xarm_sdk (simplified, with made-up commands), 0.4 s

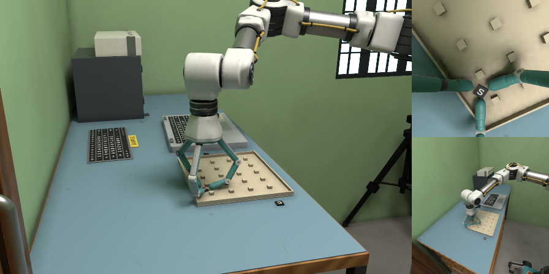R 639 -68 -15, 0 0 -100, -52 85 0, 23, tips 0 -18 167, 16 9 167, -16 9 168. Base. Camera 796 733 415, -19 -93 -33, -98 20 0
arm.set_servo_cartesian([639.3, -68.2, -15.0, 179.9, 0.3, -148.5])
arm.set_gripper_position(114)
arm.move_thumb(0.0, -17.8, 167.4)
arm.move_index(15.8, 8.9, 167.4)
arm.move_middle(-15.8, 9.2, 167.7)
base.move(0.0, 0.0, 0.0)

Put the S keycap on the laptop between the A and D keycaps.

arm.set_servo_cartesian([639.2, -68.2, -15.5, 179.9, 0.3, -148.5])
arm.set_gripper_position(62)
arm.move_thumb(0.0, -12.8, 167.4)
arm.move_index(11.8, 6.9, 167.4)
arm.move_middle(-10.8, 6.1, 167.7)
base.move(-0.2, 0.1, 0.0)
